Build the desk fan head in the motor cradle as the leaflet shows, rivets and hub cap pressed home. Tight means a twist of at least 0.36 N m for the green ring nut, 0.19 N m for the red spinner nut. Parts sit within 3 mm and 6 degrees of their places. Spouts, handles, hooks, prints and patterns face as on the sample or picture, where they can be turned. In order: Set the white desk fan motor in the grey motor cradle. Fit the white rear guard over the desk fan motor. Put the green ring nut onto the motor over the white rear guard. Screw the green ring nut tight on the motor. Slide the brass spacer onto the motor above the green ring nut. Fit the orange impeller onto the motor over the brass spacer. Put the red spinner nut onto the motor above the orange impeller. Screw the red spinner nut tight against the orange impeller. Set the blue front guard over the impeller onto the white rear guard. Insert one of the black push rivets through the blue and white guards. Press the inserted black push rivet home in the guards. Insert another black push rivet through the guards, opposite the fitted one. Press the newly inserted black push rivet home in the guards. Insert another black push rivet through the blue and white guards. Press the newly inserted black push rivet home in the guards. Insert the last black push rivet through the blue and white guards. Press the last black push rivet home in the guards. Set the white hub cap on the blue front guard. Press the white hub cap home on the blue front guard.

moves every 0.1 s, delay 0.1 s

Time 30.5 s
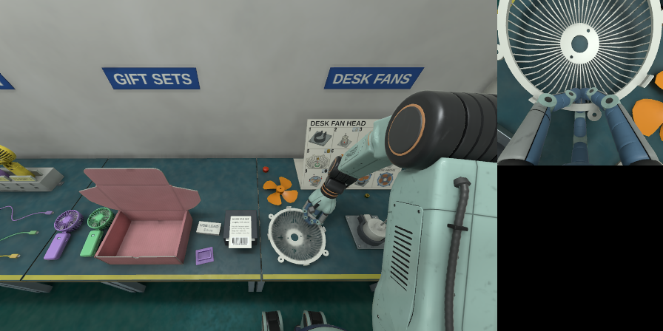C548 R564666334477595480478515596000t500494646i505503647m491505646e567534299

Rt500521485i472483474m527485478
Ri471483474
Rt500522485i471483473m527484477
Rt500522484i470482472m528484476
Rt500523484i470482471
R500498500t500524483i469482470m529483475
R500495500i468481469m530483474
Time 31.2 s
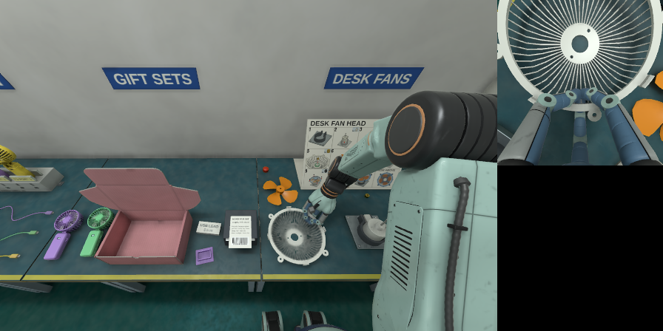C548 R564666334477595480478515596000t500495645i504503647m492505645e567534299

R501487500t500525482i468481468m531482473
R502478500500501500500t500525481i467481467m531482472
R507469500i467480466m531482471
R516463500500501500500t500527479i465479463m533481468
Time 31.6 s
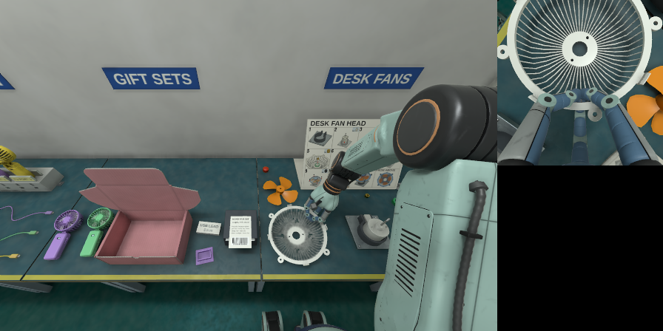C548 R565659334477595481479514597000t500495645i504503647m492505645e567530296

R528462500499502500500t500528478i464479461m534480467
R539467500499502500500
R547470500500502500500
R551473500500502500500
